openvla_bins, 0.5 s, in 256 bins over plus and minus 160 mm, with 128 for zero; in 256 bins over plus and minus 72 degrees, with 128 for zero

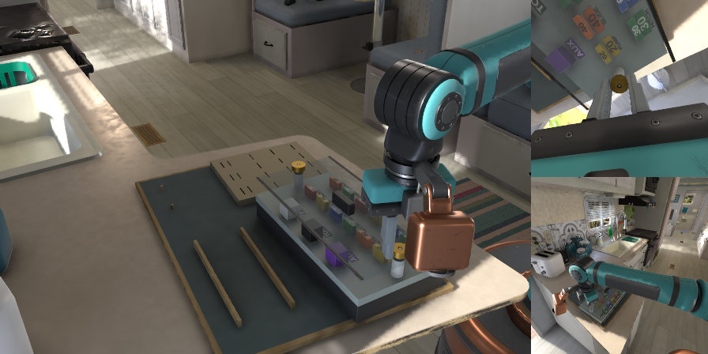R 190 99 800, 3 86 52, 99 -9 9, 24. Camera 608, -3 -86 -51

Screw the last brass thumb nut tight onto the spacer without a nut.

128 128 128 131 219 182 0
